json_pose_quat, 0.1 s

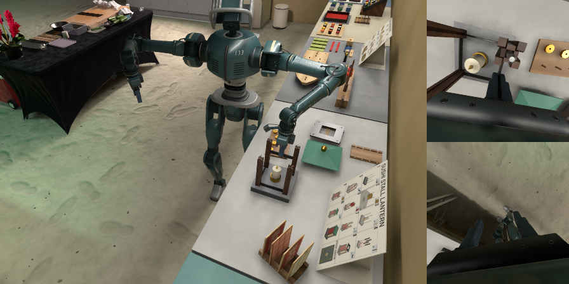R 400 -388 324, -1 0 -100, -70 -71 0, 66. L 407 357 148, 7 -1 -100, -99 10 -7, 4. Base. Camera 1415 414 1086, -70 -28 -66, -34 94 -4
{"right": {"position": [0.400, -0.388, 0.324], "rotation": [0.001, -0.926, 0.378, 0.003], "gripper": 0.066}, "left": {"position": [0.407, 0.357, 0.148], "rotation": [0.023, -0.670, 0.742, -0.026], "gripper": 0.004}, "base": [0.000, 0.000, 0.000]}

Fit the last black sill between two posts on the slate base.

{"right": {"position": [0.401, -0.388, 0.324]}, "left": {"position": [0.408, 0.356, 0.105], "rotation": [0.030, -0.671, 0.740, -0.031], "gripper": 0.000}}
